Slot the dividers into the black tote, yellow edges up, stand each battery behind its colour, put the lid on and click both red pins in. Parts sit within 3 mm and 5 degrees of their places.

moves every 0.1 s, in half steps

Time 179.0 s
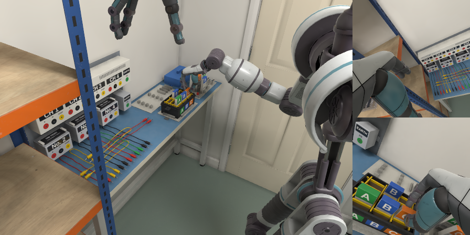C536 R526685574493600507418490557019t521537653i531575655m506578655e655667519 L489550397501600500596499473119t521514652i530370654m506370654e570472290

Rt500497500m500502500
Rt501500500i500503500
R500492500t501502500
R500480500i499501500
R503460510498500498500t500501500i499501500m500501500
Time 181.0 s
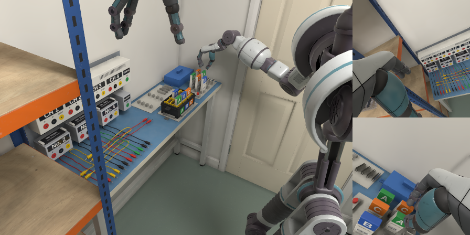C536 R555677635490599507415488552022t521537653i530579655m506580655e657649539 L490550397501600500596500473119t521514652i530370654m506370654e570472290

hold
hold
R500498498
R500508500
R500526500500498500500
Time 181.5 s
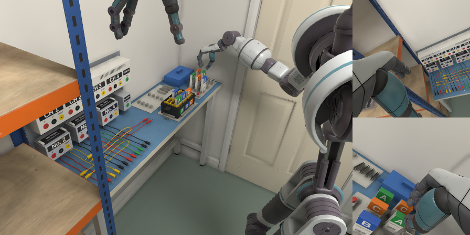C536 R555678635490599508415488552022t521537653i530579655m506580655e658650538 L489550397501600500596500473119t521514652i530370654m506370654e570472290

R500540500500496500500
R500546500
R498538502t500503500i500495500m500496500
Rt500505500i500493500m500495500
R498504502m500495500
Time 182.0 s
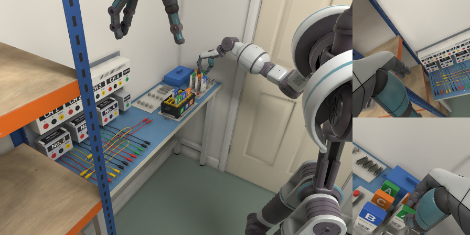C536 R554687635490599508415488551015t521540653i530575655m506576655e657652537 L489550397501600500596499473119t521514652i530370654m506370654e570472290

R500500500t500504500i500493499m500494500
Rt500499500i500498499m500494500
Rt500505498i500495498m500499499
Rt501514496i500491497m500498498
Rt502523493i500487496m500497497
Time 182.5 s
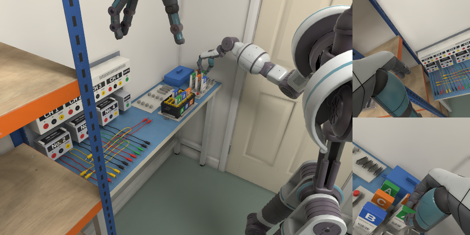C536 R554687635490599508415488551012t521540653i530572655m506574654e657652537 L489550397501600500596499473119t521514652i530370654m506370654e570472290

Rt502523493i499486495m500494497
hold
R500484500m501493497
R498462500t503521493
R498430500
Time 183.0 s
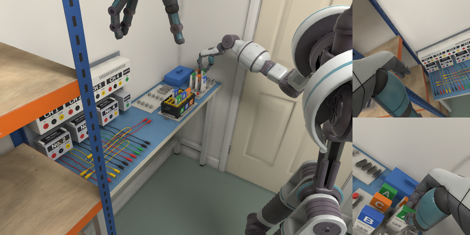C536 R554682635490599508415488551011t521541653i529572655m506573654e657651537 L489550397501600500596499473119t521514652i530370654m506370654e570472290

R500404498
R497388494
R495388488
R479410468
R458442438
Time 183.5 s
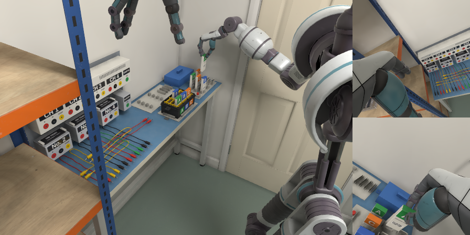C536 R551656631490599508415487551011t521541653i529572655m506573654e658643544 L489550397501600500596500473119t521514652i530370654m506370654e570472290

R442476415e487516491
R437492408e482526484
R437502406
R437502406
R437504406498500500500
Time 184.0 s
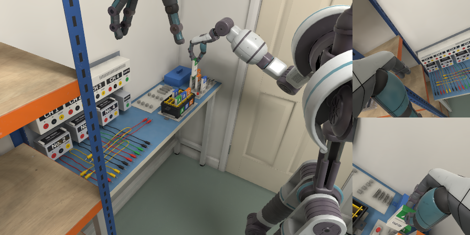C536 R535654607490599508415487551011t521541653i529572655m506573654e655649540 L489550397501600500596499473119t521514652i530370654m506370654e570472290

R437502406
R434504404
R436504404498500500500
R435502406
R437504406
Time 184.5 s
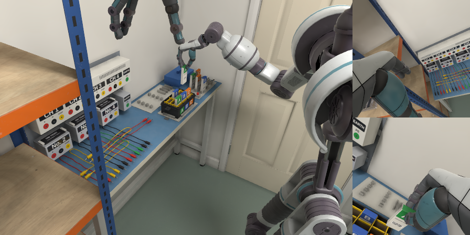C536 R518655582490599508415488551011t521541653i529572655m506573654e646653538 L489550397501600500596499473119t521514652i530370654m506370654e570472291

R437504406e448526483
R437502408
R437502410
R442502415
R460502440498502500500
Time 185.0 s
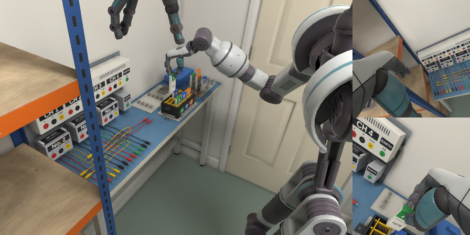C536 R502655558490599508415488551011t521541653i529572655m506573654e632659533 L489550397501600500596499473119t521514652i530370654m506370654e570472290

R483500473
hold
hold
hold
R500500500
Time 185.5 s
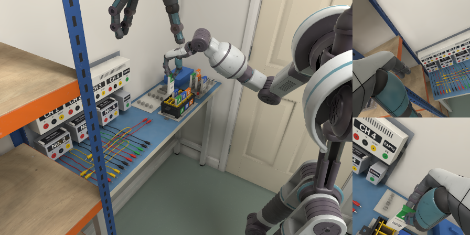C536 R502655557490599507416488552011t521541653i529572655m506573654e630660532 L490550397501600500596500473119t521514652i530370654m506370654e570472290

R498508500
R498530500500502500500
R498550502498506500500
R500558502
R500560504
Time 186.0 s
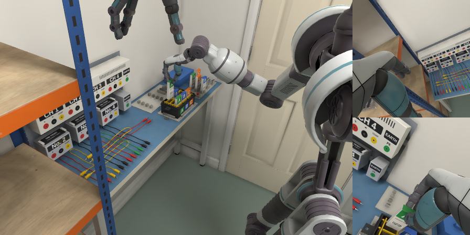C536 R501665557490599506417489555011t521541653i529572655m506573654e632663529 L489550397501600500596499473119t521514652i530370654m506370654e570472290

R500566500
R500568500
R500568500
R500562500500500500500
R500546500t504522493
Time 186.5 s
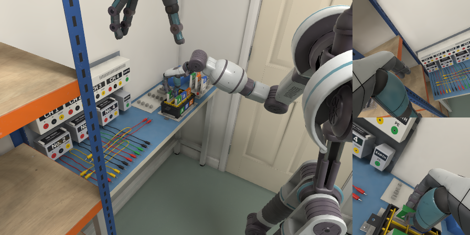C536 R501682557491599506417489555011t521541653i529572655m506573654e636667523 L489550397501600500596500473119t521514652i530370654m506370654e570472290

R500526502
R500510500
R502504500
hold
hold
Rt502514496i500491497m500496499
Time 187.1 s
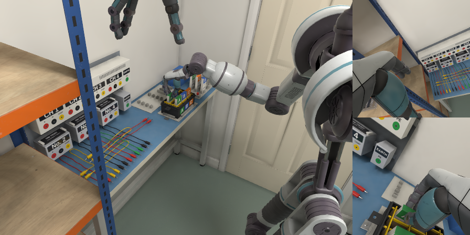C536 R501684557491599506417489554011t521542653i529572655m506573654e637668522 L489550397501600500596500473119t521514652i530370654m506370654e570472290

Rt501503499i500498499m500499499
Rt500499500i500501500m500501500
hold
Rt500499500i500501500m500501500
Rm500501500
Rt500497500i500504500m500504500
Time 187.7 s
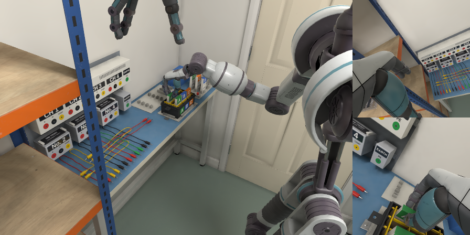C536 R502684557491599506417489555016t521539653i529574655m506575654e637668522 L489550397501600500596499473119t521514652i530370654m506370654e570472290

Rt500496500
Rt500497500
Rt500500499i500502500
R500496500t500501500
R500482500
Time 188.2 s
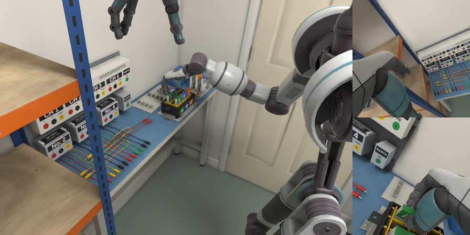C536 R502684557491599506417489554022t521537653i530578655m506579654e637668522 L489550397501600500596499473119t521514652i530370654m506370654e570472290

R503464506i500501500m500501500
R510446523498500496500
R523442546495498492500
R535460573493498487500
R545486592492498485500
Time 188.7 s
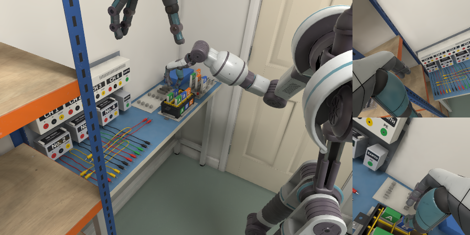C536 R506673566496600504416494554022t521537653i530579655m506579654e636661531 L489550397501600500596500473119t521514652i530370654m506370654e570472290

R548496600493498487500
R550496600495498488500
R550498598495498492500
R550500598497498494500
R550500598
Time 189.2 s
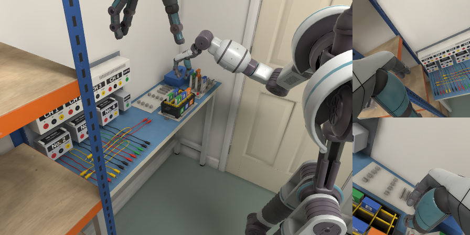C536 R519673591505600498415505552022t521537653i530579655m506580654e641651541 L489550397501600500596499473119t521514652i530370654m506370654e570472290

R552500599
R552504597502500502500
R554504597502500504500
R553506595505502508500
R555508595507502509500
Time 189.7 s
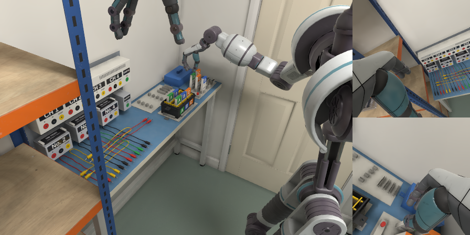C536 R533674617502600499415502552022t521537653i530579655m506580654e647645545 L489550397501600500596500473119t521514652i530370654m506370654e570472290

R557512593509500513500
R557510589511500515500
R552512579511500513500
R540508562509502511500
R521506534
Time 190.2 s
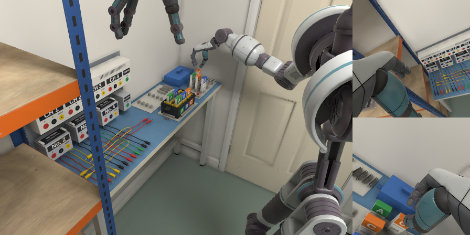C536 R545677639491599507415489552022t521537653i530579655m506580654e652644545 L489550397501600500596500473119t521514652i530370654m506370654e570472290

hold
hold
hold
hold
R500518500500498500500
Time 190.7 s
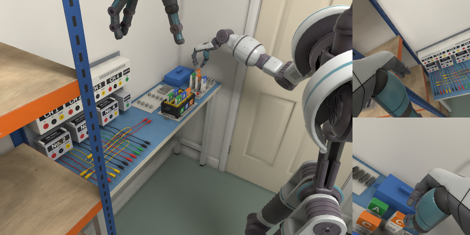C536 R546677640490599508416488552022t521537653i530579655m506580654e652645544 L489550397501600500596499473119t521514652i530370654m506370654e570472290

R500536502
R500546502
R498542502t500502500i500497500m500498500
R498528500t500506500i500494500m500495500
R498512500i500493500
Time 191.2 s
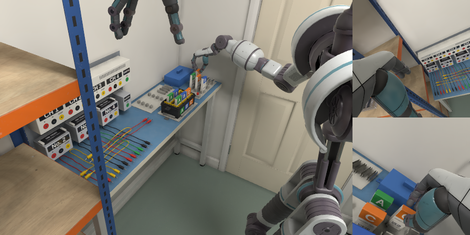C536 R546686640490599507415488552021t521538653i530578655m506579655e651647543 L489550397501600500596499473119t521514652i530370654m506370654e570472290

R498500500t500505500i500493500m500495500
Rt500500499i500498500m500495500
Rt501506498i500495498m500499499
Rt502514495i500491496m500498498
Rt502523493i500487495m500496497
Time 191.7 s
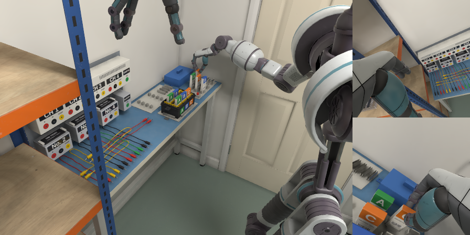C536 R546687640490599507415488552013t521540653i530572655m506574654e650647543 L489550397501600500596499473119t521514652i530370654m506370654e570472290

Rt502523493i500486495m500494498
R500496500m500494498
R500478500
R500454500
R500424500
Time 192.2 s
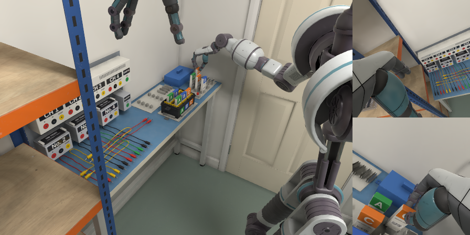C536 R546682640490599508415488552011t521542653i530573655m506575654e651646544 L489550397501600500596499473119t521514652i530370654m506370654e570472290

R500404498
R497390494e502468524
R493392487
R478416460
R463448429
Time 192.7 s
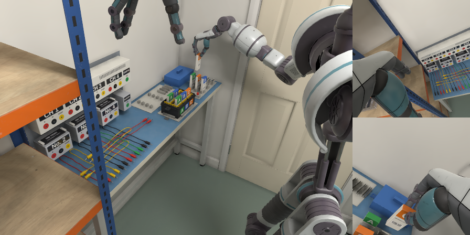C536 R544657637490599508415487552011t521542653i530573655m506575654e652639549 L489550397501600500596499473119t521514652i530370654m506370654e570472290

R453480408
R450494400
R450504398
R450504400
R448504401
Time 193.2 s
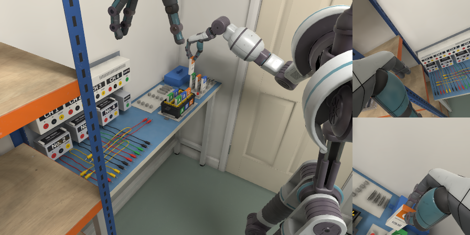C536 R531654612490599508416487552011t521542653i530573655m506575654e652645544 L489550397501600500596499473119t521514652i530370654m506370654e570472290

R448504401
R448504401
R450506400e472528481
R453504406
R458502418
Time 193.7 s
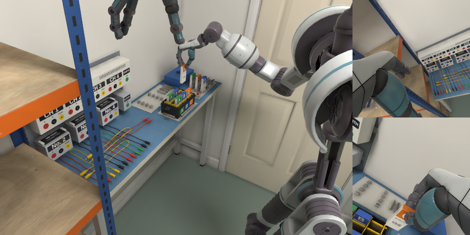C536 R518655586490599508416487552011t521542653i530573655m506575654e646652539 L489550397501600500596499473119t521514652i530370654m506370654e570472290

R475502450
R492502481498500500500
R500500500
hold
hold
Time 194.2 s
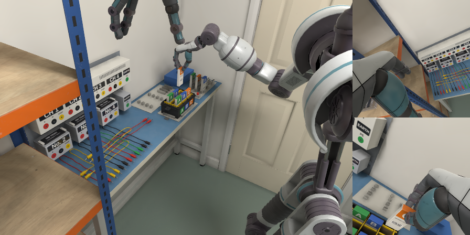C536 R515655580490599508416488552011t521542653i531573655m506575654e644653538 L489550397501600500596500473119t521514652i530370654m506370654e570472290

hold
R502524500500504500500
R502550502500508498500t503520493m501493497
R502564502
R500558504502504500500
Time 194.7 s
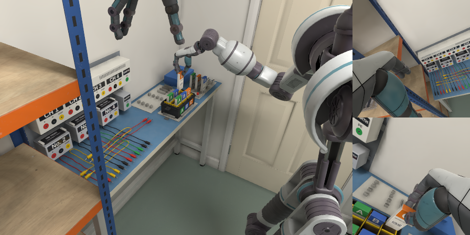C536 R515663580491599508417489555011t521542653i531572655m506574654e645656535 L489550397501600500596499473119t521514652i530370654m506370654e570472290

R502564502
R502570500
R500568500
R500566500
R500552500
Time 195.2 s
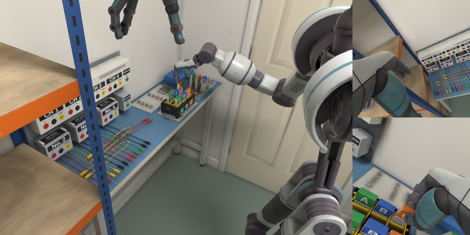C536 R516679580492599508418488556011t521542653i531572655m506574654e648661529 L489550397501600500596500473119t521514652i530370654m506370654e570472290

R500532500
R500512500
hold
R500500500
hold
Rt502516495i499489496m500495498
Rt501505499i500496499m500498499
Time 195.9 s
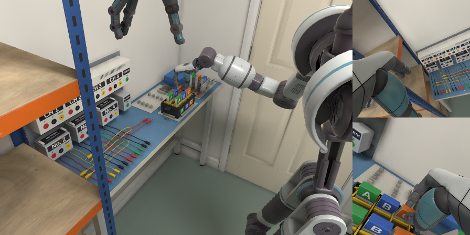C536 R516685580491599509418488556011t521542653i530573655m506574654e648662528 L489550397501600500596499473119t521514652i530370654m506370654e570472290

Rt500499500i500501500m500501500
hold
Ri500501500m500501500
Rt500500499i500501500m500501500
Rt500497500i500503500m500503500
Rt500496500i500504500m500504500
Rm500503500
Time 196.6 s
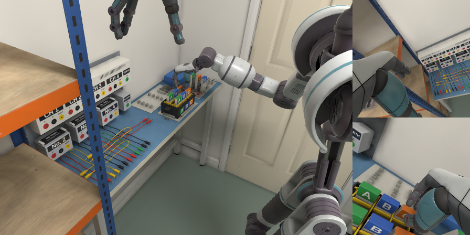C536 R516685580491599509418488556021t521537653i531577655m506579654e648662528 L489550397501600500596499473119t521514652i530370654m506370654e570472290

Rt500499500m500501500
R500498500m500499500
R500486500i499500499
R500472500t500499500i499502499m499501500
R500456500
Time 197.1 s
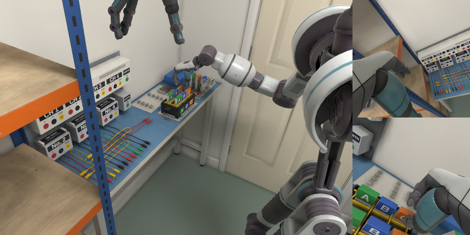C536 R516681580491599509418488556022t521537653i530579654m506579655e648662528 L489550397501600500596500473119t521514652i530370654m506370654e570472290

R500450500
R500462500
hold
hold
hold
hold
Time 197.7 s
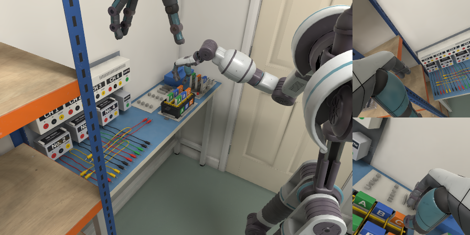C536 R516675580491599509418488556024t521536653i530580654m505580655e647660531 L489550397501600500596499473119t521514652i530370654m506370654e570472290

Rt500495501i499507502m501496497
Rt500480503i498523504m501482483
Rt500464502i494539501m502475462
Rt501459499i493540497m502479447
Rt500468496i494527495m502491461
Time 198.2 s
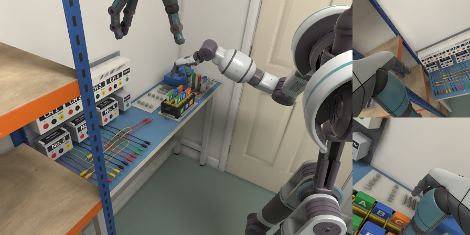C536 R516675580491599509418488556062t521504656i525617656m508555617e647660531 L489550397501600500596499473119t521514652i530370654m506370654e570472290

hold
Rt500493498m500500493
Rm500501494
R502500502500502500500t501502501i500498501
R509498513498516500500t500506501i500495501
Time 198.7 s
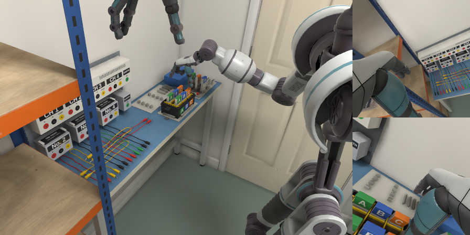C536 R516675580491599509419488557083t522488652i522626654m508555593e647660531 L489550397501600500596499473119t521514652i530370654m506370654e570472290

R519498526496528502500t500510501i500492501
R523498534496536502500t500512501i500490501
R525498534496538502500t500511500i500490500
R525496534498538502500t500507500i500490500
R526496536498538502500i500490500
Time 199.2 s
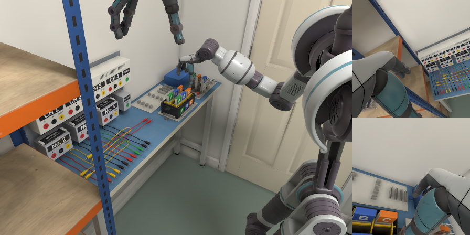C536 R522675589491599507441489580059t522503654i522611655m508555593e644664526 L489550397501600500596500473119t521514652i530370654m506370654e570472290

R526498536498540502500t500500498i500490500
R524498536498540500500t500504500i500489500
R525498534496538500500t500508500i500489500
R526494536496538500500t500511500i500496500
R526496536498538500500t500511500i500496500
